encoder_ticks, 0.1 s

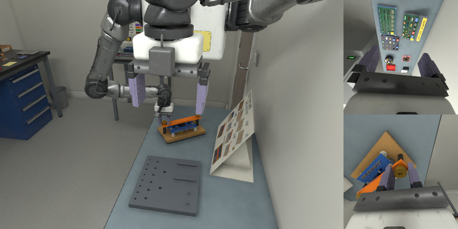R joints 1 33 -118 114 -14 -83 -72, -108 -127 107, 0 0 -100, 13 -99 0, 34. L joints 110 19 -107 74 -69 85 -128, 609 90 607, 0 0 -100, 0 100 0, 94. Torso joints 749. Base. Camera 948 179 779, -84 -21 -50, -24 97 0
2064,2422,709,3342,1892,1098,1225,34,3302,2263,827,2895,1266,3021,591,94,749,0,0,2048

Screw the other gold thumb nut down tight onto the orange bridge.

2147,2377,599,3342,1934,1081,971,34,3302,2263,827,2895,1266,3021,590,94,749,0,0,2048
